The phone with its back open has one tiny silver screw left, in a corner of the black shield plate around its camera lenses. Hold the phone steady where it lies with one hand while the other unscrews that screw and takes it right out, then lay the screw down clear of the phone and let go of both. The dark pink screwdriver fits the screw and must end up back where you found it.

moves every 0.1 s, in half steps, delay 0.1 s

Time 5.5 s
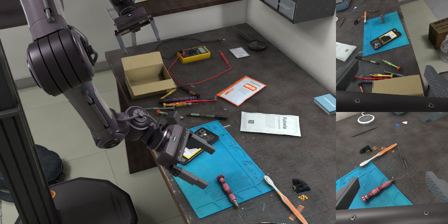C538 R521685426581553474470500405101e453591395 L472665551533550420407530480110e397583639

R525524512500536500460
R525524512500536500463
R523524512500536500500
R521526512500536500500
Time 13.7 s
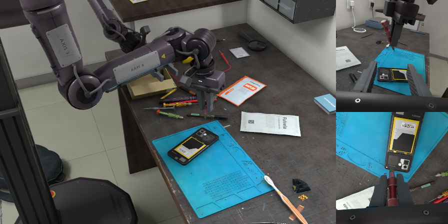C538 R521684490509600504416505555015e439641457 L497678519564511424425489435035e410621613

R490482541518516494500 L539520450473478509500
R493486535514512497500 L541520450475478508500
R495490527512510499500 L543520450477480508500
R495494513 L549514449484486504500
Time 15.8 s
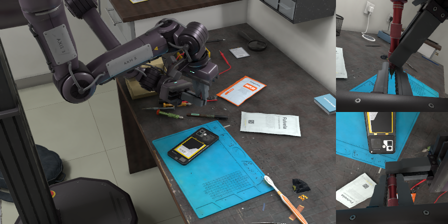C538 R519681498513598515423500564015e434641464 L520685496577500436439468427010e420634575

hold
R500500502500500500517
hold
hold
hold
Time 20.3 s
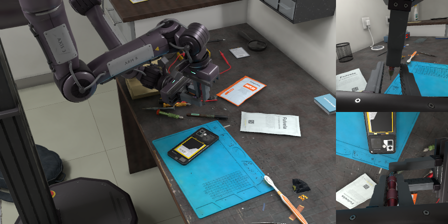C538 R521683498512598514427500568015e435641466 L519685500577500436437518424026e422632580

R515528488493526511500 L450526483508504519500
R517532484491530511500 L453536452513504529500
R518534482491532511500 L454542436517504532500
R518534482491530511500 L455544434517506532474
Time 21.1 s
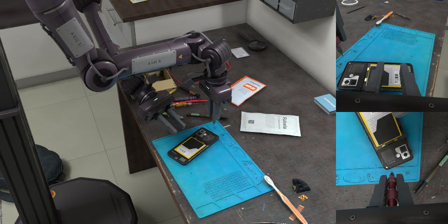C538 R529699491500600500458500591015e449637474 L499702478563544436428503431015e424631579

R505532493500500500500 L477540468508504517500
R504520496 L486540483505502510500
R502508498 L493534495
L496524498
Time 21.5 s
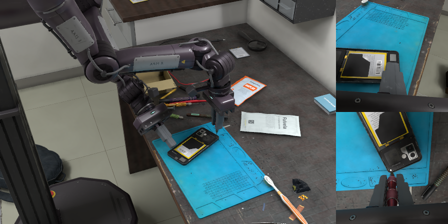C538 R531705490500600500458500591015e449636478 L496711473558552438427500432000e424632571

hold
hold
hold
hold
L498498502
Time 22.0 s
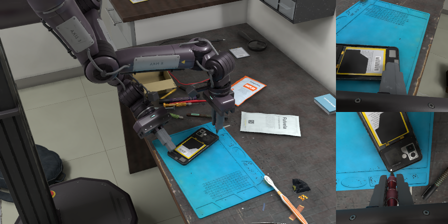C538 R531704490500600500458500591015e449636478 L496712474558553438427500432000e424632570

hold
L498500502
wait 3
L498500502
L498504502
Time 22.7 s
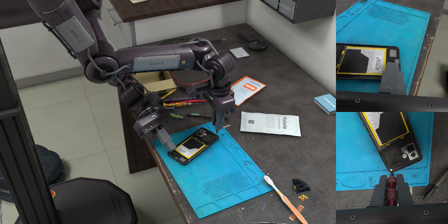C538 R531704490500600500458500591015e449636478 L496713474558552438427500432000e424632570

L498506500
L498506500
L496506502
hold
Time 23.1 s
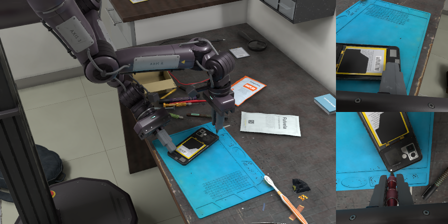C538 R531704490500600500458500591015e449636478 L497713473558552437427500432000e424632569

hold
hold
R498498500500544500500 L496508504
R498498500500588500500
R496496504500602500500e510488525
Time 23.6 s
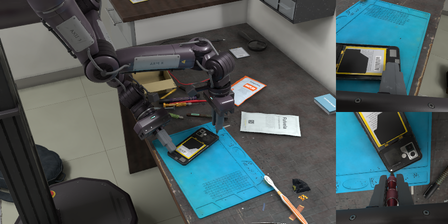C538 R531704490500600500480500598015e451634482 L497713473558551437427500432000e424632568

R496498502500602500500e505498506
R498498500500602500500e504500502
R500498500500604500500e504498502
R500496502500604500500e502498500
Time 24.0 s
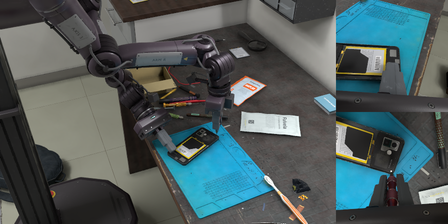C538 R531704491500600500555500583015e451634483 L496713473558551437427500432000e424632569

R498498500500602500500e502498502
R498498500500604498500e502498504 L496510504
R498498502500604498500e504498504
R500498502500604500500e504498502
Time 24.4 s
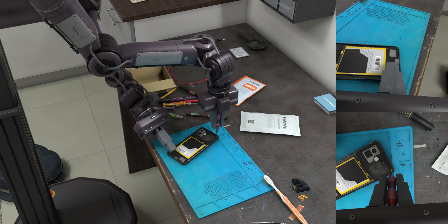C538 R531704491500600500598500519015e451634483 L497713473558551437427500432000e424632568

R500498500500604500500e506498499
R500498498500604500500e504496504
R500498500500604500500e502498502
R500498500500602500500e504498504
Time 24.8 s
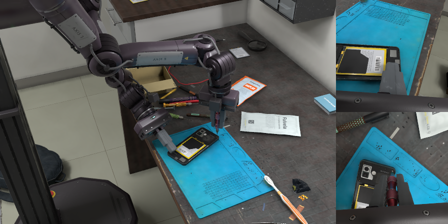C538 R531704491500600500583500444015e452633483 L497713473558551437427500432000e424632568

R498498498500602498500e502500504
R498496500500604498500e502498502
R498498500500596500500e504498502
R498498498500560500500
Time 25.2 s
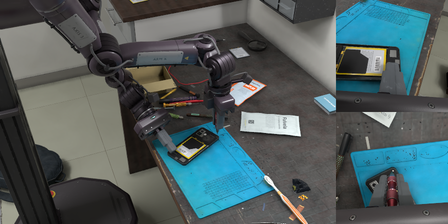C538 R531704491500600500519500402015e452633483 L497713473558551437427500432000e424632568

hold
R500498500
R500498500500500500500
hold
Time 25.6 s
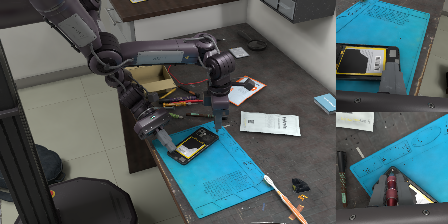C538 R531704490500600500502500400015e452633484 L497713473558551437427500432000e424632568

R498498500
hold
R496504498e497502494
R496508496e493504493
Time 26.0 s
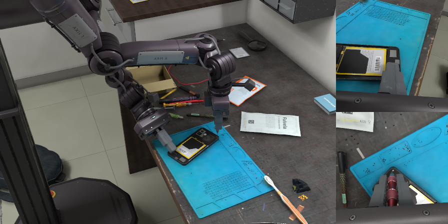C538 R531705490500600500502500400015e452633483 L497713473558551437427500432000e424632568

R498506496e495504494
R498504500e498502496 L494512505
R498504502
R498504500
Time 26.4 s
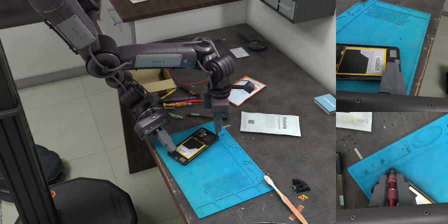C538 R531706490500600500502500400015e450634482 L497713473559551437427500432000e424632568

hold
hold
R496502500
R494502501
hold
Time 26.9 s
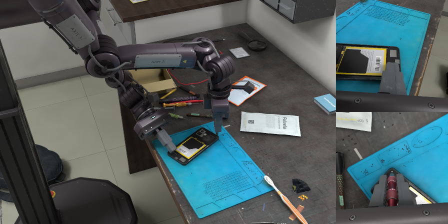C538 R531706490500600500502500400015e450634482 L497713473559551437427500432000e424632568

hold
R498500500 L494510505
hold
hold
R498502500500494500500 L496512504
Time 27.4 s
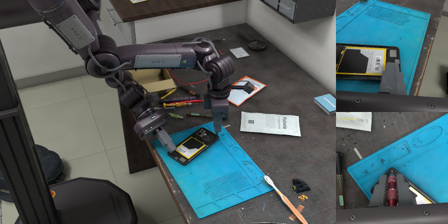C538 R531706490500600500502500400015e450634482 L497713473558551437427500432000e424632568

R498504500500460500500
R498508500500424500500
R498512502500410500500
R498512502500406500500
